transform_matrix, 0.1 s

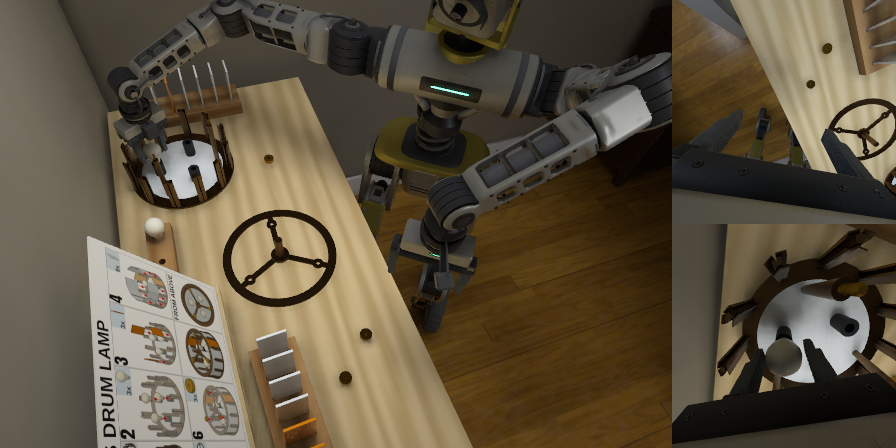R 221 -680 88, 1 1 -100, -92 39 0, 53. L 441 49 246, 0 0 -100, 0 -100 0, 110. Base. Camera 886 0 969, -56 -15 -81, -31 95 4
right matrix: -0.387 -0.922 0.006 0.221 -0.922 0.387 0.005 -0.680 -0.007 -0.003 -1.000 0.088; gripper: 0.053
left matrix: 1.000 0.000 0.000 0.441 0.000 -1.000 0.000 0.049 0.000 0.000 -1.000 0.246; gripper: 0.110
base: 0.000 0.000 0.000

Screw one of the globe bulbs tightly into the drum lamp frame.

right matrix: -0.350 -0.937 0.004 0.221 -0.937 0.350 0.005 -0.680 -0.006 -0.003 -1.000 0.088; gripper: 0.013
left matrix: 1.000 0.000 -0.001 0.441 0.000 -1.000 0.000 0.049 -0.001 0.000 -1.000 0.246
